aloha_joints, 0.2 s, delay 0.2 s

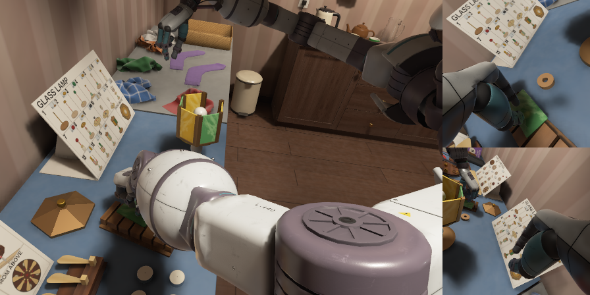R joints 108 66 -65 83 107 -68 -35, 801 -438 1070, 7 7 -100, 66 75 10, 3, tips 21 41 153, 24 75 155, 9 54 93. L joints 129 34 -123 97 69 -30 41, 798 56 821, 0 1 -100, -79 61 1, 4, tips 21 -41 153, 24 -75 155, 9 -54 93. Torso joints 405. Base. Camera 618 588 1481, -4 -79 -61, -99 -6 14
[2.254, 0.596, -2.154, 1.689, 1.200, -0.518, 0.708, 0.03, 0.021, -0.041, 0.153, 0.024, -0.075, 0.155, 0.009, -0.054, 0.093, 1.891, 1.149, -1.130, 1.451, 1.864, -1.190, -0.611, 0.03, 0.021, 0.041, 0.153, 0.024, 0.075, 0.155, 0.009, 0.054, 0.093, 0.405, 0.000, 0.000, 0.000]

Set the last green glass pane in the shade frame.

[2.156, 0.595, -2.029, 1.540, 1.737, -0.517, -0.140, 0.03, 0.021, -0.041, 0.153, 0.024, -0.075, 0.155, 0.009, -0.054, 0.092, 1.885, 1.149, -1.132, 1.451, 1.865, -1.186, -0.613, 0.03, 0.021, 0.041, 0.153, 0.023, 0.076, 0.155, 0.009, 0.054, 0.093, 0.407, 0.000, 0.000, 0.000]
